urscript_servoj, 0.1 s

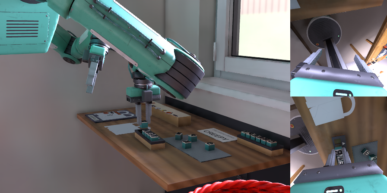R joints 46 31 -76 109 -129 91 -6, 458 -93 71, 1 1 -100, 98 -21 1, 23. L joints 54 17 -80 123 80 -90 74, 274 -55 208, -39 -21 -89, -38 -85 37, 110. Torso joints 726. Camera -212 -1104 393, 55 82 -19, 83 -56 -1
servoj([0.7969, 0.5482, -1.3225, 1.9036, -2.2516, 1.5878, -0.1005]) # right
rq_move(202) # right
servoj([0.9443, 0.2907, -1.3940, 2.1412, 1.4043, -1.5677, 1.2950]) # left
rq_move(0) # left
set_torso([0.726])

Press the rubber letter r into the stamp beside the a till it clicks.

servoj([0.7832, 0.5434, -1.3321, 1.8803, -2.2684, 1.5647, -0.1011]) # right
rq_move(255) # right
